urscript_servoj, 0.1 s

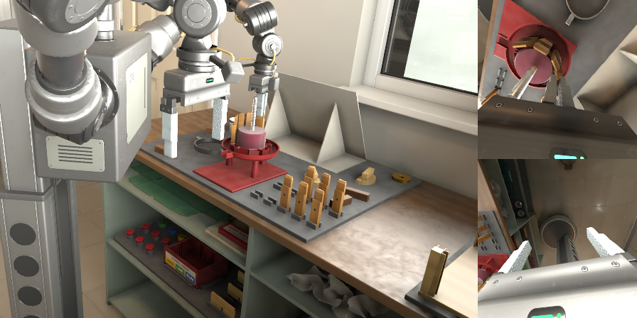R joints 161 51 -113 141 -79 52 -149, 300 -320 328, 0 0 -100, -58 -82 0, 110. L joints 136 46 -130 122 -70 23 132, 441 345 193, 0 0 -100, 46 89 0, 5. Torso joints 680. Base. Camera 363 -1053 598, 1 93 -38, 100 2 8
servoj([2.8059, 0.8982, -1.9786, 2.4632, -1.3806, 0.9145, -2.6016]) # right
rq_move(0) # right
servoj([2.3763, 0.8011, -2.2767, 2.1335, -1.2249, 0.4039, 2.3011]) # left
rq_move(242) # left
set_torso([0.680])
set_base([0.000, 0.000, 0.0000])

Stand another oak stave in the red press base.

servoj([2.3644, 0.8039, -2.2778, 2.1365, -1.2194, 0.3901, 2.3030]) # left
rq_move(254) # left
set_base([0.000, 0.000, -0.0001])
